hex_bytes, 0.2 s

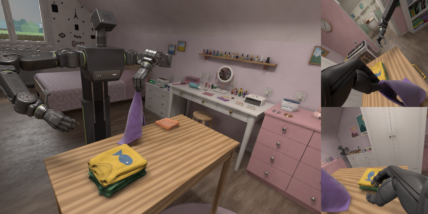R -361 385 687, 62 56 55, 66 -1 -75, 24, tips 13 21 104, 17 57 105, 4 58 105, -11 58 102, -23 59 92. L -102 265 873, -1 100 -1, 54 1 84, 1, tips 10 -28 106, 15 -41 105, 3 -41 106, -11 -38 102, -23 -40 92. Base. Camera 1387, 3 37 93, 100 -8 0

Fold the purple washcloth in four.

800800800800800800B3C8008008008008008008008008008008008008008008007CC8927077C57FE778FEE800800800800800800800800800800800800800800800800800800
